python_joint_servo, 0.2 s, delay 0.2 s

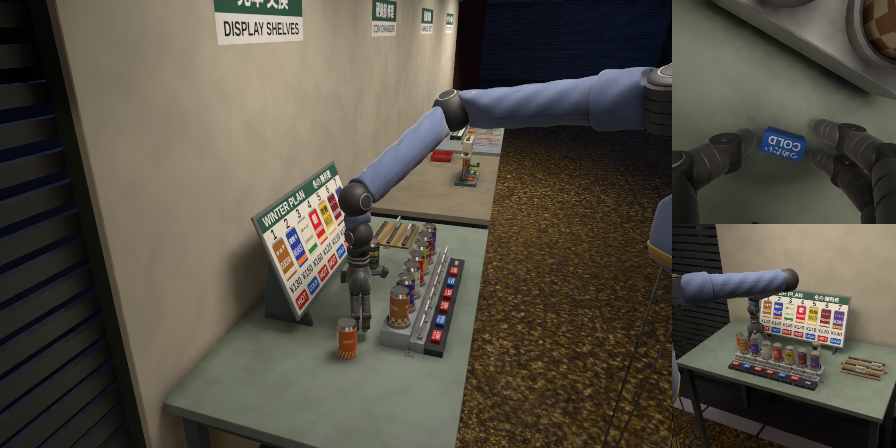R joints 70 71 -96 94 -64 -9 37, 633 -622 33, 0 0 -100, 27 96 0, 52, tips 0 -38 176, 15 37 178, -15 37 178. Torso joints 906. Base. Camera 1082 433 797, -32 -87 -38, -94 35 -1
arm.servo_j([1.215, 1.242, -1.684, 1.632, -1.125, -0.149, 0.637])
arm.gripper.move(0.052)
arm.move_thumb(0.000, -0.038, 0.176)
arm.move_index(0.015, 0.037, 0.178)
arm.move_middle(-0.015, 0.037, 0.178)
torso.move(0.906)
base.move(0.000, 0.000, 0.000)

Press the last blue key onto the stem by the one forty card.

arm.servo_j([1.206, 1.240, -1.685, 1.628, -1.113, -0.152, 0.634])
arm.gripper.move(0.046)
arm.move_thumb(0.000, -0.036, 0.176)
arm.move_index(0.015, 0.035, 0.178)
arm.move_middle(-0.015, 0.035, 0.178)
